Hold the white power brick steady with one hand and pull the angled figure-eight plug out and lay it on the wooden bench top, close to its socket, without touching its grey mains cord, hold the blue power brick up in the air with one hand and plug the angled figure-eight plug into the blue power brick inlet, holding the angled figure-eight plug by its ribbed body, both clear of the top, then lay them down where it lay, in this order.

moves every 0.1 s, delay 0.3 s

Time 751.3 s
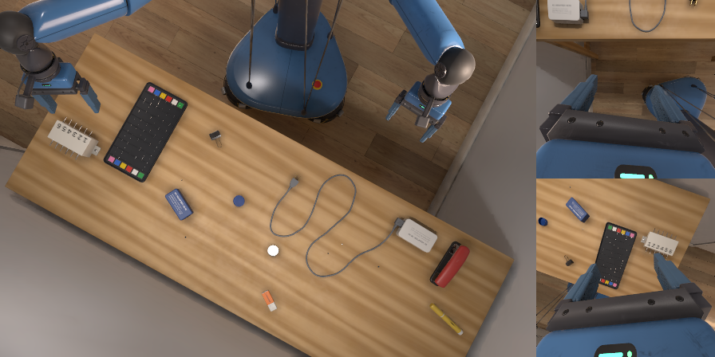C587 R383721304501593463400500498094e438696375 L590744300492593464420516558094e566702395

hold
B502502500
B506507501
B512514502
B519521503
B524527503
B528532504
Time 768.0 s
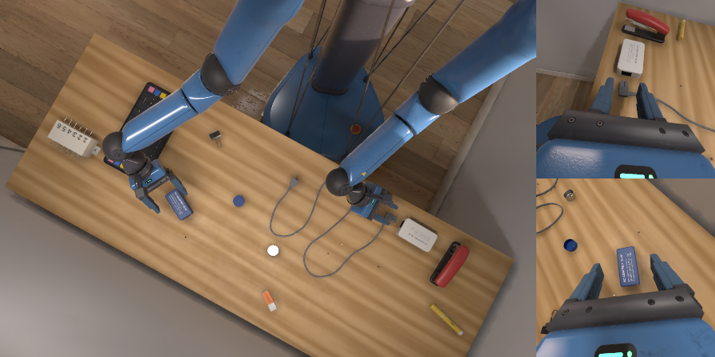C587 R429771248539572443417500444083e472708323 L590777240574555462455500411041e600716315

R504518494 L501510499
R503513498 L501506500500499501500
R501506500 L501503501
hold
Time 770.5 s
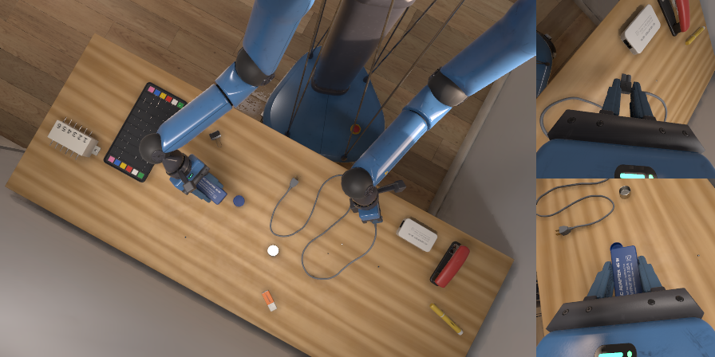C587 R463770257554572457438500421044e492717332 L576769240539584462508456410020e607718321

R514496506 L469494502500478536500
L468495502504479534500
R500500500 L469496503508480531500
L470497504512480528500
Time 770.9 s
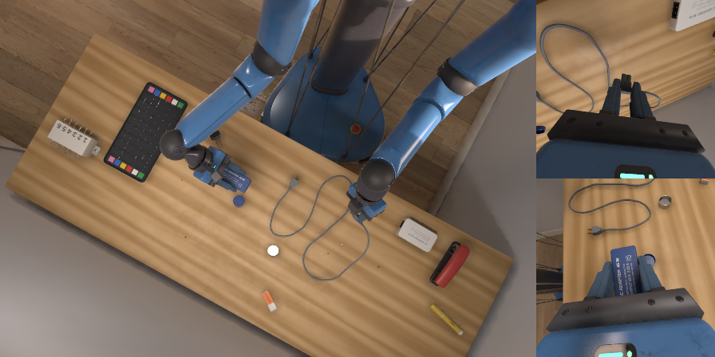C587 R479767264561572467453500412044e501719338 L562765240499590457561466428020e613719327

L470498505516480526500
R500499500 L471498506519480523500
L471499506523481520500
L471500507527482518500
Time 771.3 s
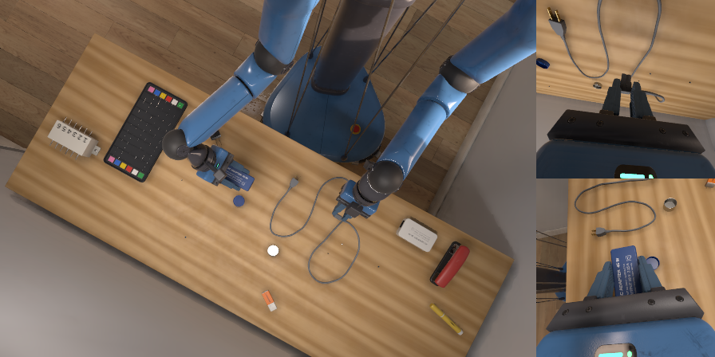C587 R480767265562572468454500411044e502719338 L548762241470587461588510453020e614719328

L470500508530482515500
L470500508532482512500
L471500509534482509500
L471501510537482507500
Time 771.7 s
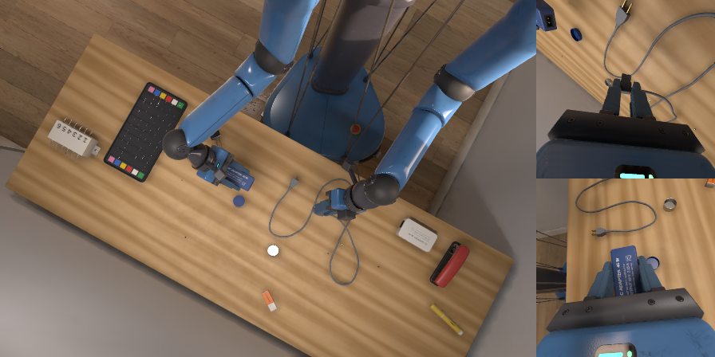C587 R480767265562572468454500411044e502719338 L535762244450584479587549491020e609718321

L470501510538482505500
L470501510539483503500
L469502511538483502500
L470503511536484501500
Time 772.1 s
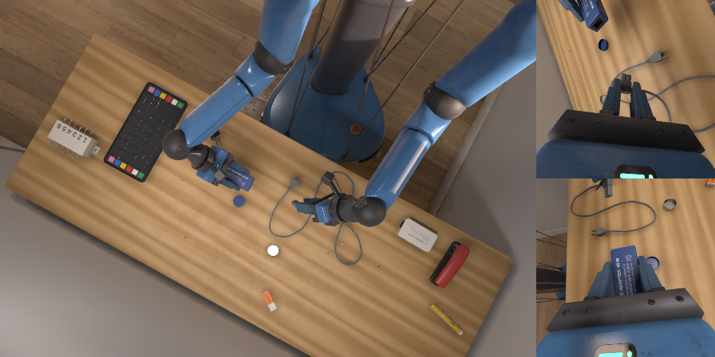C587 R480767265562572468454500411044e502719338 L521762248439579507574553542020e602716310

L474503510530487501500
L478503508522489502500
L482504508512493501500
L486505507505497501500
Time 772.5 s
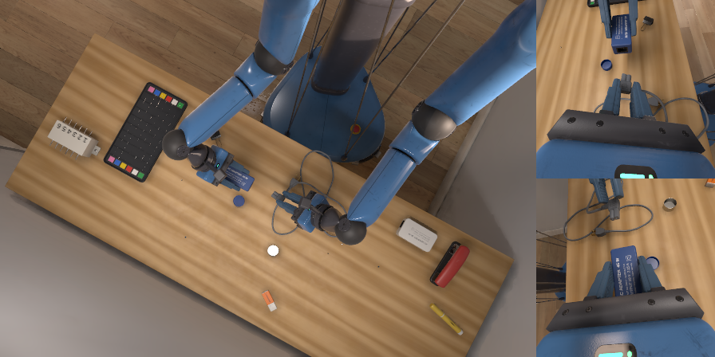C587 R480767264562572468454500411044e502719338 L507764252431564533555518581020e592709297

L492503504
hold
hold
hold
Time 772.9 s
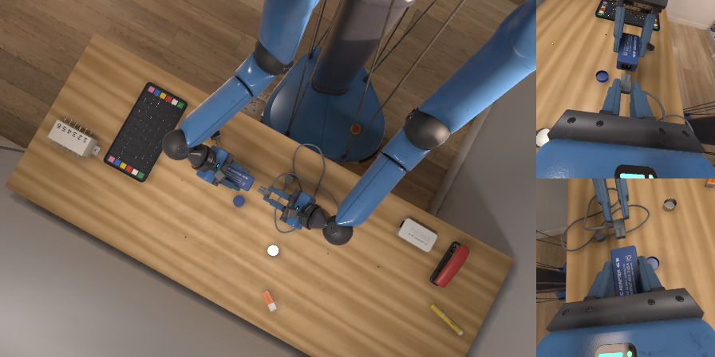C587 R480767264562572468454500411044e502719338 L498765255426555538546500589020e587706293

hold
hold
L501499501
hold
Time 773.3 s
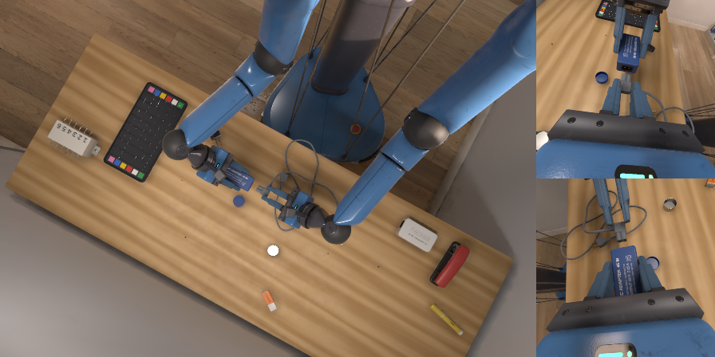C587 R480767264562572468454500411044e502719338 L498766255425554538546500589020e587705293

hold
L500499500
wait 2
L497500501499500499500
L493501503499499498500
L492500504
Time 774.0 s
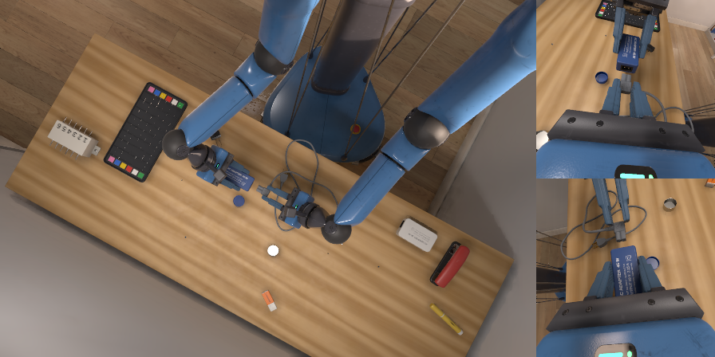C587 R480767264562572468454500411044e502719338 L498765256425554538546500589020e587706293

L493500504
L496500502
hold
L500499500
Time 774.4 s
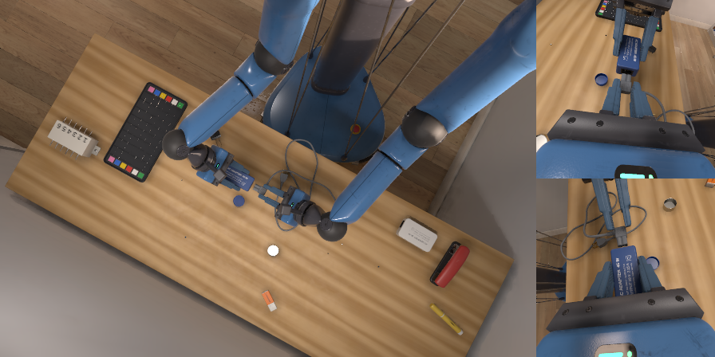C587 R480767265562572468454500411044e502719338 L495766257426556537545500589020e586706293

hold
hold
L499500501
L498500502
L497500502
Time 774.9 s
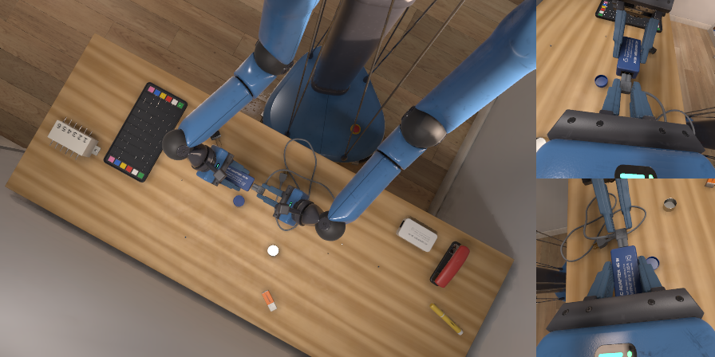C587 R480767264562572468454500411044e502719338 L495766257426556537545500589020e585705293

L497500502
L496500502500500501500
L496500503
hold
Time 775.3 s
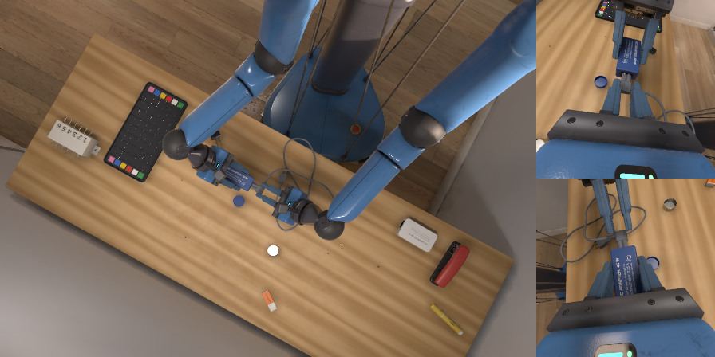C587 R480767265562572468454500411044e502719338 L494766257426556537545500589020e585705293

hold
hold
L496500503
L493500504501501501500
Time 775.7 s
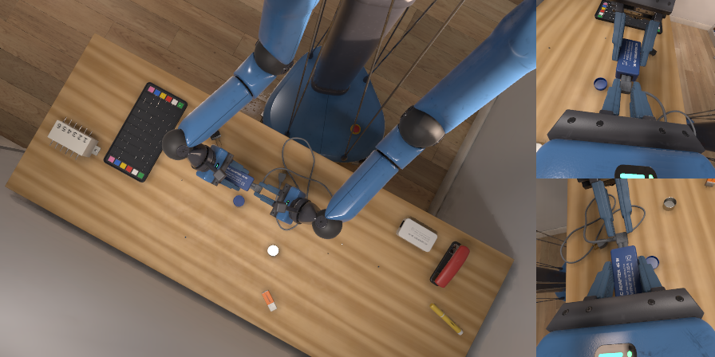C587 R480767265562572468454500411044e502719338 L493766258426556537545500589020e584705293

L492500505
L492501505
L491501506501500502500
L491501506501500503500
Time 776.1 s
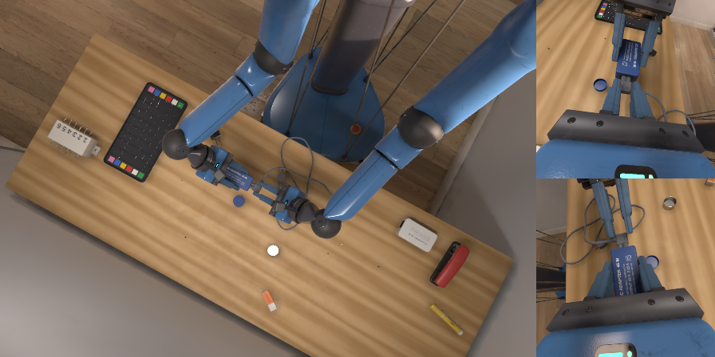C587 R480767265561572468453500412044e502719338 L491766258426555538545500589020e583704293

R505498499499499498500 L490500507501500503500
L489501508501501503500
R507499498
L493500506501500502500
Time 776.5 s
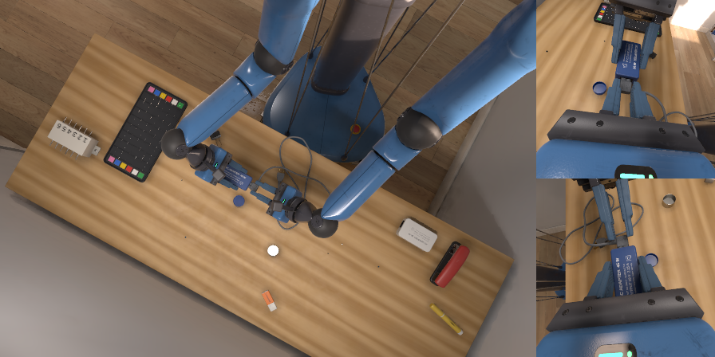C587 R479767265560573468453500412044e502719338 L490766259425554538546500589020e582703292

hold
hold
L497499504500500500500
L500499502499500499500
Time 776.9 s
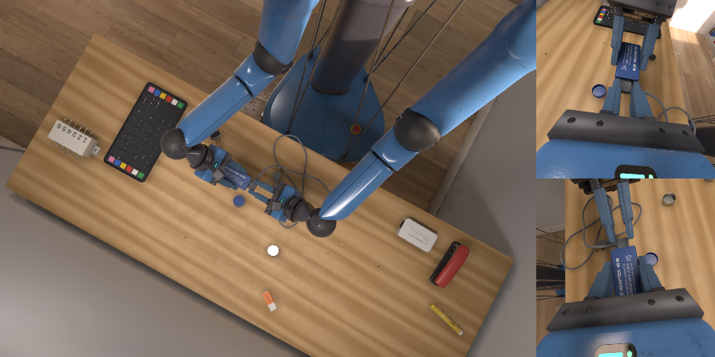C587 R478767265560574469453500412044e502719338 L488767260424552539546500589020e581702291

L502499501499500498500
R505499499 L504499500499500498500
L504499499
L504500498
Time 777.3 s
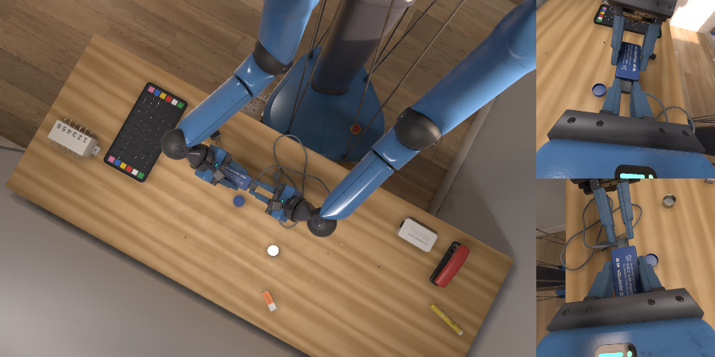C587 R479767265561573468453500411044e502719338 L489766259425554538546500589020e582703292

hold
L502500499
hold
hold
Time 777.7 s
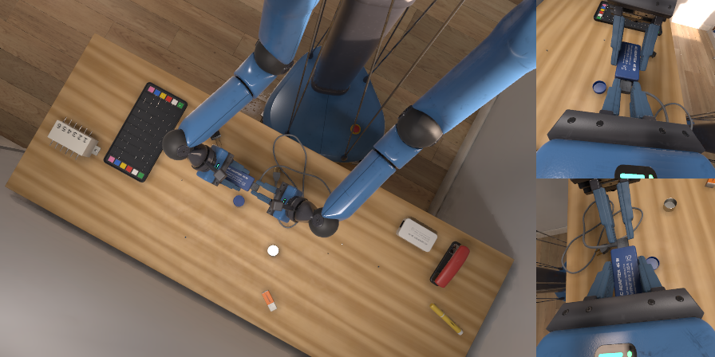C587 R480767264562572468454500411044e502719338 L490766259426555538545500589020e583704293

L501499500500500499500
L499499501500500499510
hold
hold
hold
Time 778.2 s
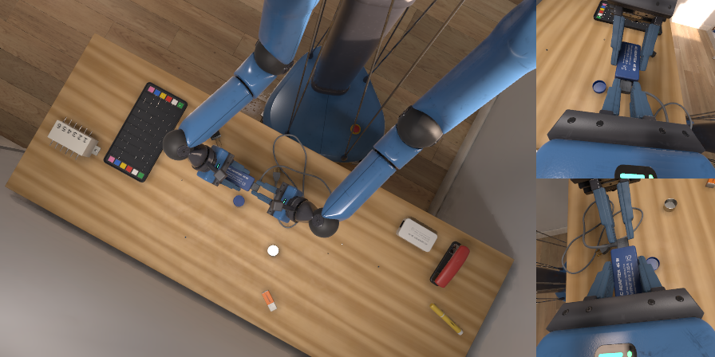C587 R480767265562571468454500411044e502719338 L491766259426556538545500589020e583704293

hold
hold
L501498500
L503493499
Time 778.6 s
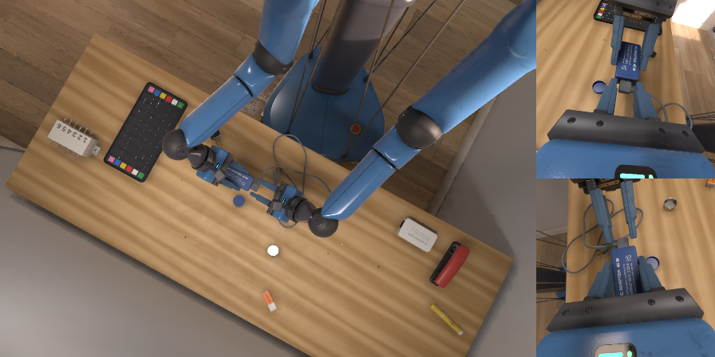C587 R480767265562572468454500411044e502719338 L490766259426556538545500589030e583704293

R498499499 L508488496500500500516
R487498494500502500500 L516484492
R473497488500506500500 L523482488
R461496483500510500500 L524484488
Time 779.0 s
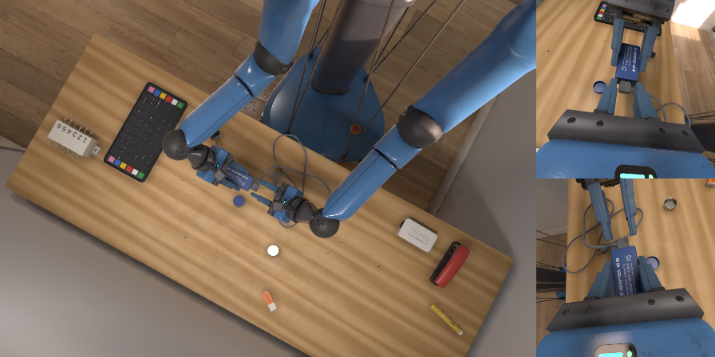C587 R480767264562572468454500411044e502719338 L491764259426556538545500589037e584705293

R453494479500513500500 L519488490
R450493478500516501500 L511493494
R449495478500517501500
R451501479500518501500
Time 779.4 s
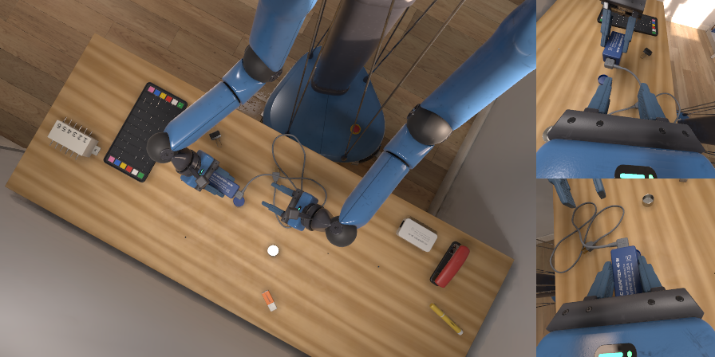C587 R467766258558571461444501417044e495717333 L501757254426556538545500589046e590708295

R454509480500518501500
R461523484500514500500
R470535488500509500500
R482536493500505501500
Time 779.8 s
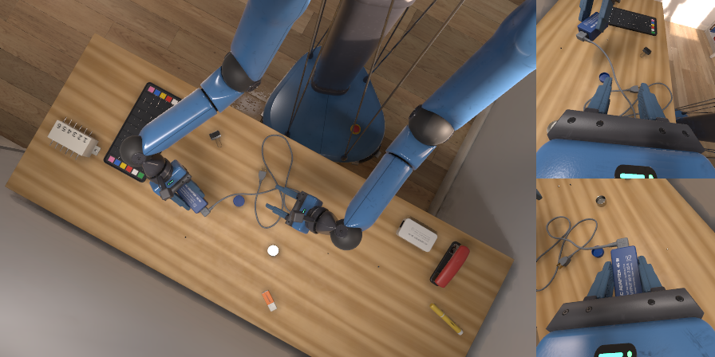C587 R445766248546572448425500434044e483713326 L502756253426556538545500589046e591708295

R492530497
R498521500
R500512501
R501505501
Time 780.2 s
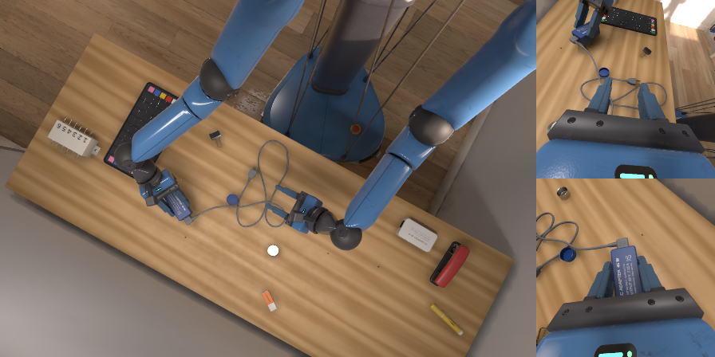C587 R433780243540571442417500444044e472707319 L502756253426556538545500589046e591708295

hold
hold
R500500500500500500524
hold
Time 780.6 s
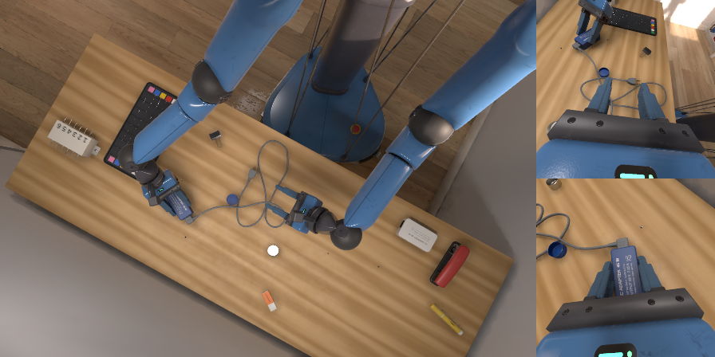C587 R433785243539572442417500444044e468704317 L502756253426556538545500589046e591708295

hold
hold
hold
hold
R500498501
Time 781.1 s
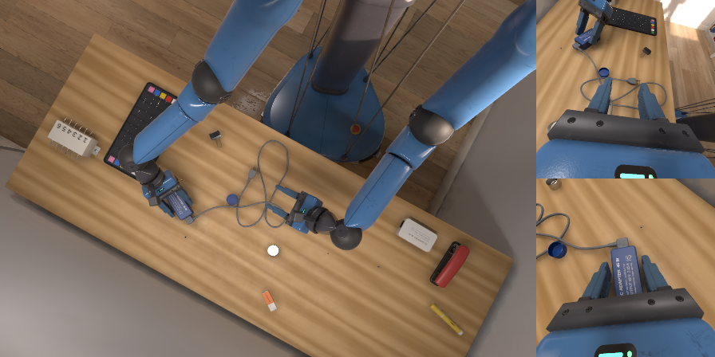C587 R433785243539572442417500444062e468704317 L502756253426556538545500589046e591708295

R498487504
R496475507
R495468510
R494465511
